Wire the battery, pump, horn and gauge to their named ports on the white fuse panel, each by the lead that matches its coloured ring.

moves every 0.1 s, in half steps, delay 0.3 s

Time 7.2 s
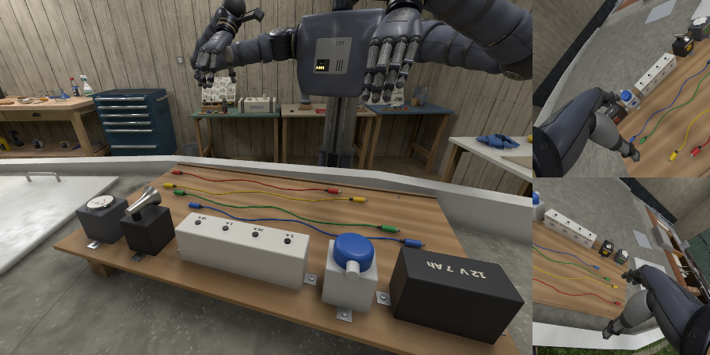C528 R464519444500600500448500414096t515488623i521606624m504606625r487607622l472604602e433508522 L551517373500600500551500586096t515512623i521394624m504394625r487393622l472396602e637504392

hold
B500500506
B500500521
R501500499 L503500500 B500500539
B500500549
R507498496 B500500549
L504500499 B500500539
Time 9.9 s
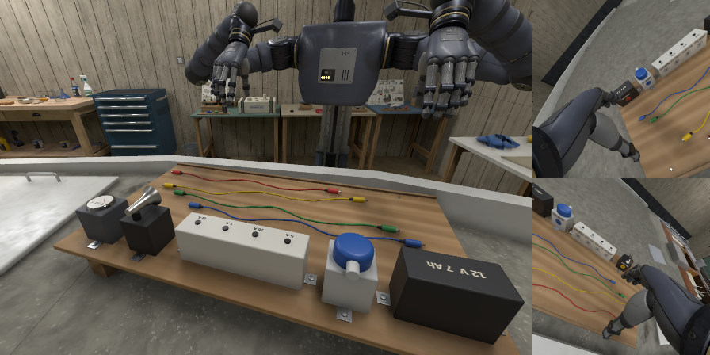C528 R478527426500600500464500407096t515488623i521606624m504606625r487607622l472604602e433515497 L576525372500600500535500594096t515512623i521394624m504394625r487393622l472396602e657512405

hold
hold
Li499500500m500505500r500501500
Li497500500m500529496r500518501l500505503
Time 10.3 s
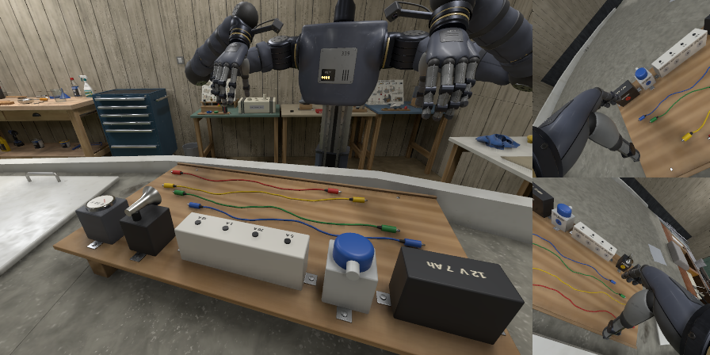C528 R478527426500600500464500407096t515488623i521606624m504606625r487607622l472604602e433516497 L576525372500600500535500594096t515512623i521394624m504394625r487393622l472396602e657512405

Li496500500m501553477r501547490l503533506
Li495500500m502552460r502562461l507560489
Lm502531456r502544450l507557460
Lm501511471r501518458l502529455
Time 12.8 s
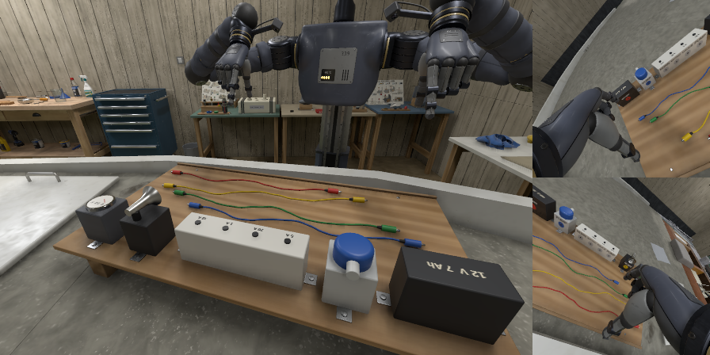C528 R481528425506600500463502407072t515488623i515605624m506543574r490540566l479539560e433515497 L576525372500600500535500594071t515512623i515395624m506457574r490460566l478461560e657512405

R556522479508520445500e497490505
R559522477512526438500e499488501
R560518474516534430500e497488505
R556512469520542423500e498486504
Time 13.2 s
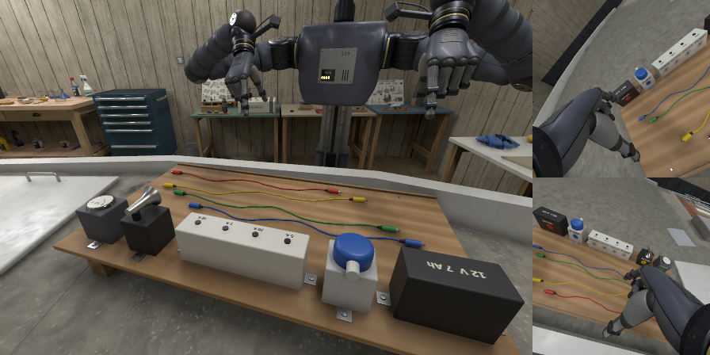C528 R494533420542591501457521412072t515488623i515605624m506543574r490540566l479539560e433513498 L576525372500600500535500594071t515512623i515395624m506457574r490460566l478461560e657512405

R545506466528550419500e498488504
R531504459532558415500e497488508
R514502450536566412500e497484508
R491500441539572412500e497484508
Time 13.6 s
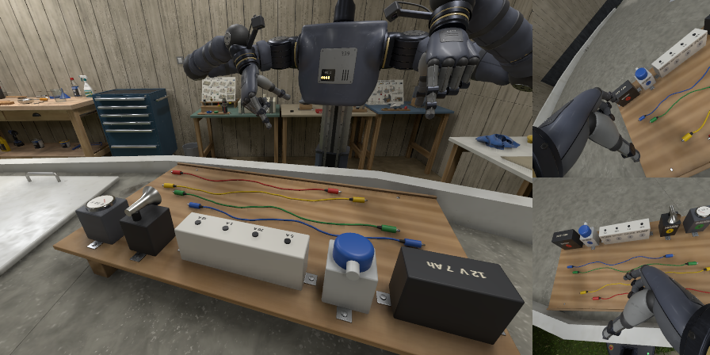C528 R508535413583555492455560433072t515488623i515605624m506543574r490540566l479539560e432511498 L576525372500600500535500594071t515512623i515395624m506457574r490460566l478461560e657512405

R464504436541576410500e496488511
R440512433541578410500e496488511
R416520435541580413500e496486511
R396528443538582416500e498490510
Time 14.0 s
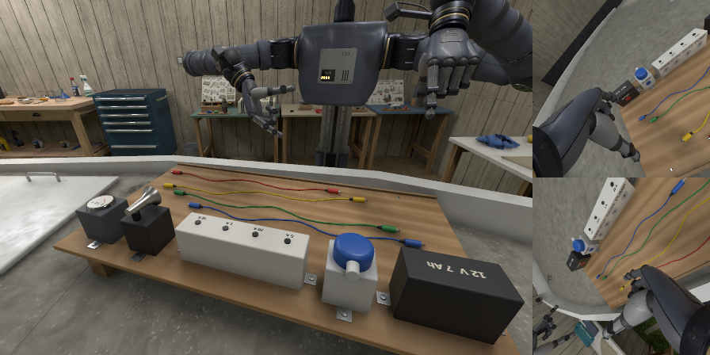C528 R508533401590507458479593470072t515488623i515605624m506543574r490540566l479539560e432508499 L576525372500600500535500594071t515512623i515395624m506457574r490460566l478461560e657513405

R381536453533582420500e496490514
R372544467527580425500
R367546479520576432500
R369546494515572439500
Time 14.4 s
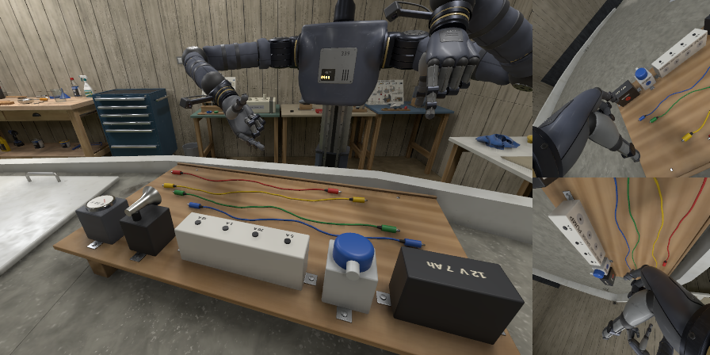C528 R482539384533479408542591495072t515488623i515605624m506543574r490540566l479539560e431505502 L576525372500600500535500594071t515512623i515395624m506457574r490460566l478461560e657512405

R375544507510566445500e498486507
R384540514506560455500e498486504
R400536519502552463500e498488504
R418528522500544470500e498492507
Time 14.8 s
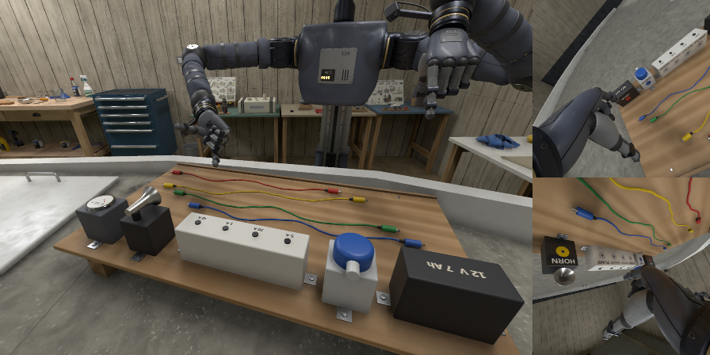C528 R451549382471490405572564472072t515488623i515605624m506543574r490540566l479539560e431504504 L576525372500600500535500594071t515512623i515395624m506457574r490460566l478461560e657512405

R438520520499534477500e498494507
R458514516498522486500e500496503
R478508509499512493500
hold
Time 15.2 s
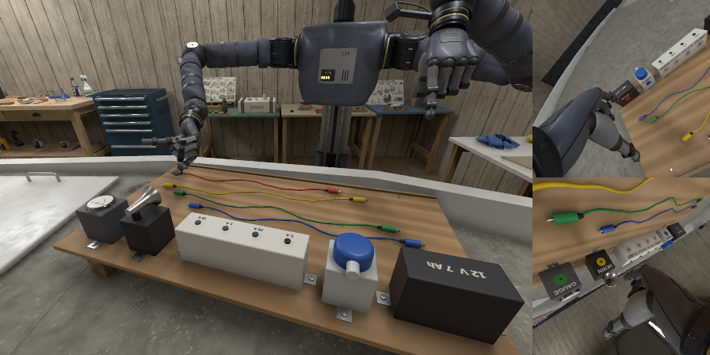C528 R431556387440501420571546447072t515488623i515605624m506543574r490540566l479539560e431502506 L576525372500600500535500594071t515512623i515395624m506457574r490460566l478461560e657513405

R500502500
hold
hold
hold
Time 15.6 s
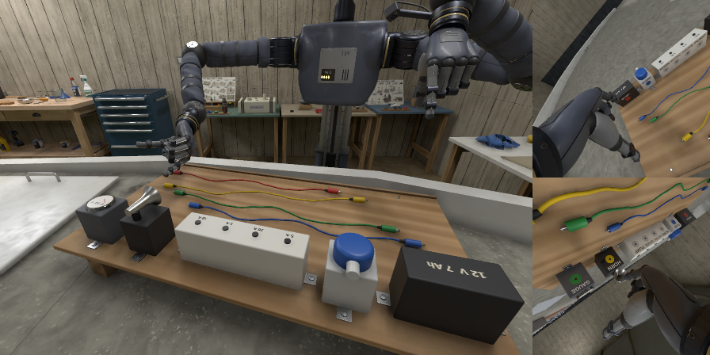C528 R427557388436503423570544443072t515488623i515605624m506543574r490540566l479539560e431502506 L576525372500600500535500594071t515512623i515395624m506457574r490460566l478461560e657512405

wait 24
R508504509503512492500t500508502i500486502 L495512497499500496500t500492502i500514502
R516510518507524483500t500512502i500483502 L486526491498500491500t500488502i500517502
R519514518510536475500t500511501i500485501e502492485 L481544488495500486500t500489501i500515501
R519516515512546468500t500511500i500489500e504504475 L478558487491500478500t500489500i500511500
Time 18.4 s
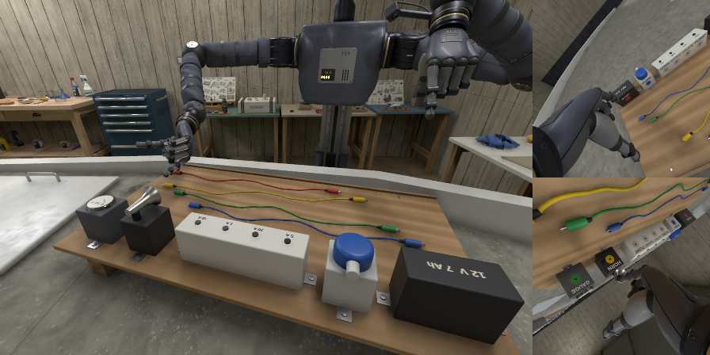C528 R427558389435504424569544443071t515488623i515605624m506543574r490540566l479539560e431502506 L576525372500600500535500594071t515512623i515395624m506457574r490460566l478461560e657512405

R518518514511548467500t500509500i500489500e508498464 L477568486489500472500t500491500i500511500
R513518512505550466500t500510500i500489500e510498457 L477570486489500470500t500490500i500511500
R511516509501552465500t500510500i500496500e510504459 L478572490488502468500t500490500i500504500
R511516509496550466500t500509500i500495500e511506461 L478572490486502469500t500491500i500505500
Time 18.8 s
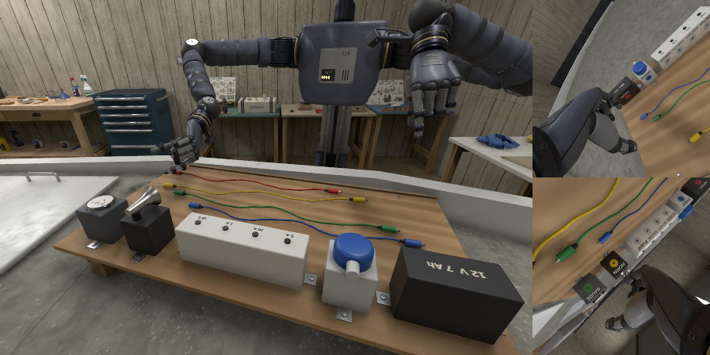C528 R431562394417527451556534424044t515504625i515583626m506543574r490540566l479539560e432500499 L572538369517598494535500594044t515496625i515417626m506457574r490460566l478461560e649516402

R511516509492550467500t500509500e509508462 L481574490486502469500t500491500
R508516509489552470500t500503499i501491499m500500499 L481574490486502469500t500497499i501509499l500500499
R507516507488552471500t502523495i503474493m500500497r500500498l500500498 L479574492486502469500t502477495i503526493m500500498r500500498l500500498
R508520509483552472500t500503499i500497499m500501500r500499500l501500500 L478572490486502472500t500497499i500504499m500499500r499500500l501500500
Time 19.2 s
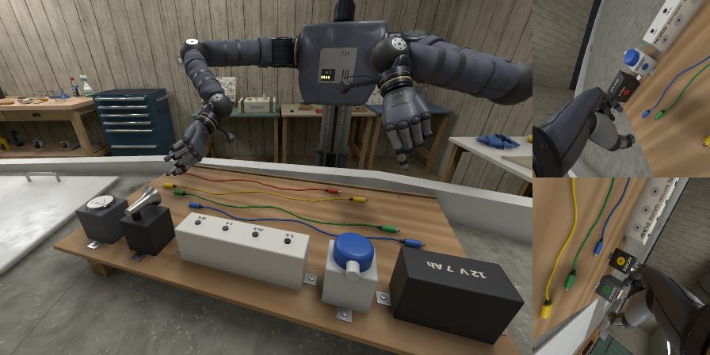C528 R433566397414546480533522408030t515514625i515576626m506543574r490540566l479539560e433501493 L568552366537592486536500593030t515486625i515424626m506457574r490460566l478461560e641519400

R506522510480550475500t500498500i499509501m500500501r500500501 L481568490487502477500t500502500i499491501r500500501
R506524513481548479500m500500502r500500501l500500501e511520477 L484560491490502480500r500500501
R508522512487536485500t499495501e510516481 L488542492494502487500t499505501
R509520510491522492500e506516489 L493526495496500496500
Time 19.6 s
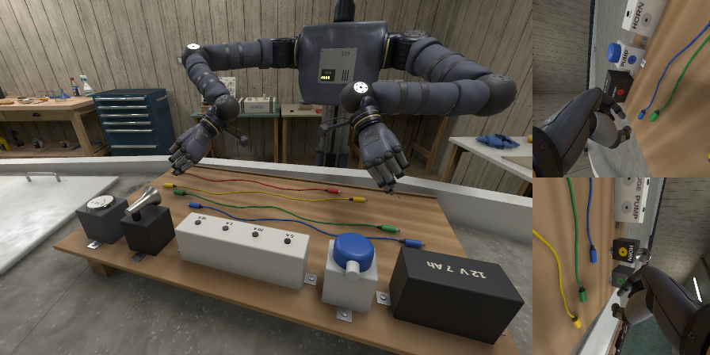C528 R435572400426566509493505400016t516524623i516567624m506544574r490540566l479539559e436506485 L564570363558578476538501593016t516476623i516433624m506456574r490460566l479461559e626527399

R507512507495510497500e503506495 L499512499499500499500
L500504500
R499498501500500500500
hold
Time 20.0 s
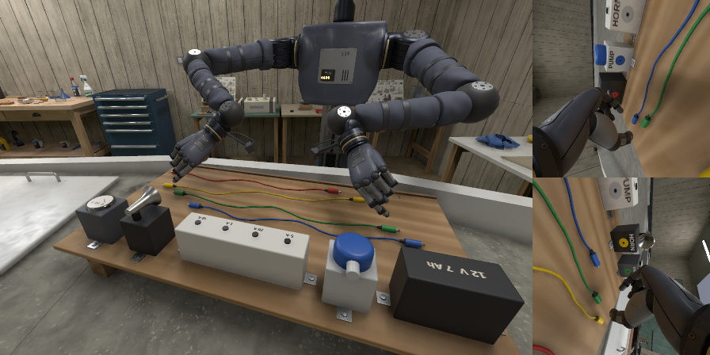C528 R437576403434573517474499403025t515519624i515574625m506543574r490540566l479539560e437509483 L562576362563573473538502593025t515481624i515425625m506456574r490460566l479461560e622529399

hold
hold
R497522500505500514500t500506500i500496500 L503522500495500488500t500494500i499504500
R495546497510498526500 L504544499490498474500
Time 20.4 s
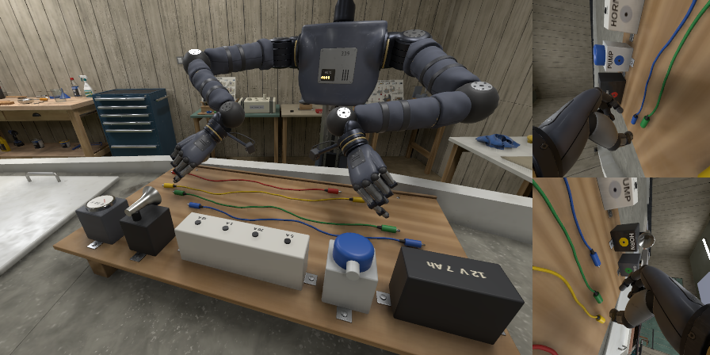C528 R437576403434573517474499404025t515519624i515574625m506543574r490540566l478539560e438509483 L562577362563573473538501592025t515481624i515425625m506456574r490460566l479461560e621530399

R495556497510498529500 L503554497489498470500i500504500e456518507
R495554497508498527500t500504500i499496500 L503554497492500473500t500496500i500504500e460518509
R497544500506498519500t500504500 L504544499495500483500t500496500i500504500e473518508
R501528501502498509500t500504500i500496500 L504528502496500493500t500496500i500504500
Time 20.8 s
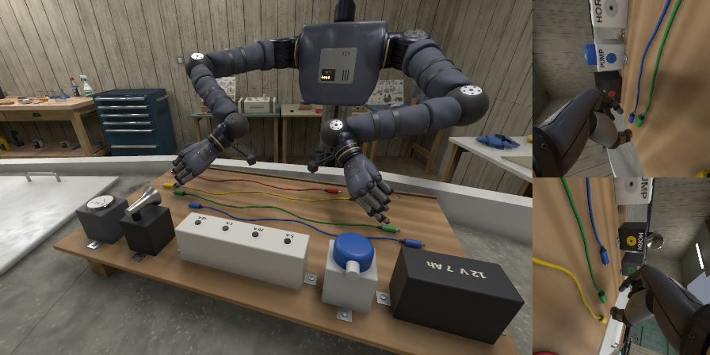C528 R436584403423561520474500403018t515524624i515571625m506543574r490540566l478539560e441514477 L564584361574561470537501593018t515476624i515429625m506456574r490460566l479461560e615533401

R501514501t500504500i500496500 L503514503t500496500i500504500
R500510503t500504500i500496500 L500508503500500500500t500496500i500504500
Rt500504500i500496500 L500506500t500496500i500504500
Rt500504500i500496500 Lt500496500i500505500
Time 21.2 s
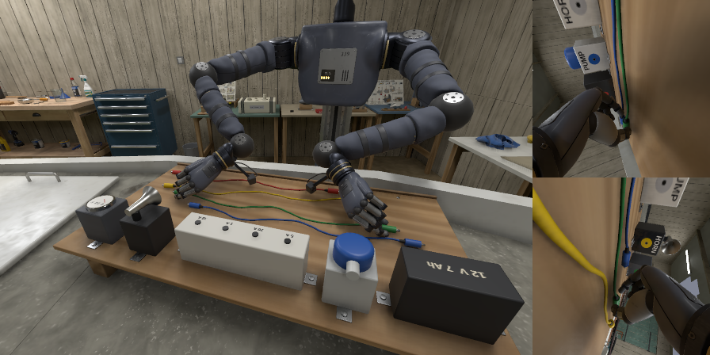C528 R435590403418553521476500403012t515528624i515568625m506543574r490540566l478539560e444518473 L564590361579553468538500593013t515472624i515432625m506456574r490460566l479461560e611535402

Rt501505500i501495500 Lt500496500i500505500
Rt501505500i501494500 Lt501495500i501506500
Rt501505500i501494500 Lt501495500i501507500
Rt500505500i501493500 Lt500495500i501507500
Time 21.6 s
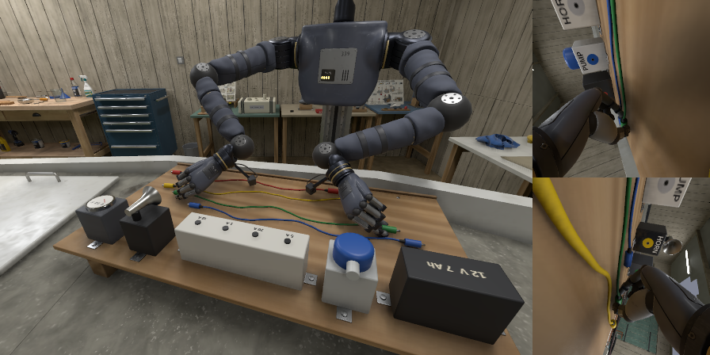C528 R435591403418553520476500403005t514533624i515564626m506543574r490540566l478539560e445519473 L564591361579553468538500593006t514467624i515436626m506456574r490460566l479461560e611536402

Rt501504499i501494498 Lt501496499i501506498
Rt501510496i502488495m500500497r500500498l500500498 Lt501490496i502512495m500500498r500500497l500500498
R497500500t502515494i503483493r500500497l501500497 L500500500t502485494i503517493m500500497
R497482497t502516494m500500497r500500497 L493482501t502484494r500500497l500500497
